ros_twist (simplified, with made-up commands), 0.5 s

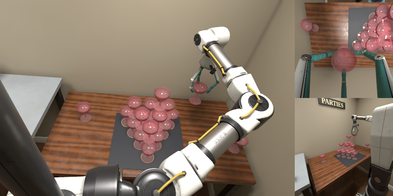R 604 -526 1080, 0 0 -100, 58 82 0, 75, tips 0 -44 199, 39 22 199, -38 22 200. Base. Camera -130 -147 1733, 71 -10 -70, -7 -99 7

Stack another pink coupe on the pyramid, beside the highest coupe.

twist: {linear: {x: -0.019, y: 0.161, z: 0.164}, angular: {x: 0.00, y: 0.00, z: 0.00}}
gripper: {position: 0.061}
thumb: {thumb_x: 0.000, thumb_y: 0.000, thumb_z: 0.000}
index: {index_x: 0.000, index_y: 0.000, index_z: 0.000}
middle: {middle_x: 0.000, middle_y: 0.000, middle_z: 0.000}
cmd_vel: {linear: {x: 0.000, y: 0.000}, angular: {z: 0.000}}
